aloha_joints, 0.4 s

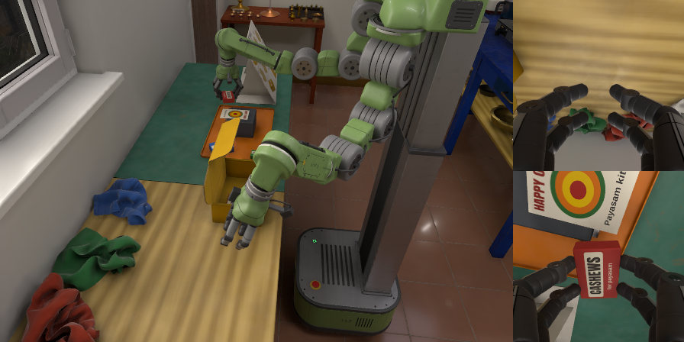R joints 7 8 62 38 38 -130 21, 586 -301 130, 5 -17 -98, 96 28 0, 45, tips 18 -31 146, 18 30 146, -18 29 146, -18 -30 146. L joints 56 5 62 60 80 -150 -75, 427 568 223, 35 -1 -94, 0 100 0, 23, tips 19 20 147, 18 -20 146, -18 -20 147, -18 20 146. Torso joints 722. Base. Camera 328 1149 877, 7 -78 -62, -99 -10 2
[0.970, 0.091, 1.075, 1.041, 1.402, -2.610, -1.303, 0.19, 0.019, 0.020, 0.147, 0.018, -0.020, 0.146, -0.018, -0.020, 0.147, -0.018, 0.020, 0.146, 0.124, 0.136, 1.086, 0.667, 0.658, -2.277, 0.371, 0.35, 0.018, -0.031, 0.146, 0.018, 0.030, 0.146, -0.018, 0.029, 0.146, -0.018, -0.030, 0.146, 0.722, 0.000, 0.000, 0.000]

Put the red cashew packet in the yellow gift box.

[0.969, 0.092, 1.074, 1.042, 1.401, -2.609, -1.303, 0.19, 0.019, 0.020, 0.147, 0.018, -0.020, 0.147, -0.018, -0.020, 0.147, -0.018, 0.020, 0.147, -0.064, -0.176, 1.305, 0.811, 0.727, -2.368, 0.382, 0.23, 0.018, -0.023, 0.145, 0.018, 0.017, 0.144, -0.018, 0.017, 0.143, -0.018, -0.018, 0.143, 0.722, 0.000, 0.000, 0.000]
